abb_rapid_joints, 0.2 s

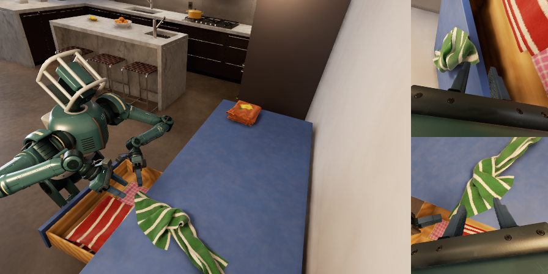R joints 134 74 -111 122 -83 60 21, 465 -241 1037, 61 35 -71, 50 -87 0, 50. L joints 67 32 -85 131 -157 61 -30, 402 -54 864, 57 -63 -52, -35 39 -85, 34. Torso joints 271. Base. Camera 930 -752 1761, -25 78 -57, 93 37 10
T_ROB_R: MoveAbsJ [134.0,73.7,-110.6,122.1,-83.4,59.6,21.3], vmax, fine, tool0;
T_ROB_R: g_MoveTo 50.1;
T_ROB_L: MoveAbsJ [67.1,31.8,-84.8,131.5,-157.1,61.5,-30.3], vmax, fine, tool0;
T_ROB_L: g_MoveTo 34.5;
Set_torso [270.8];
Set_base [0.0,0.0,0.0];

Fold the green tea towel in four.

T_ROB_L: MoveAbsJ [67.4,28.8,-85.7,126.2,-156.6,57.9,-32.0], vmax, fine, tool0;
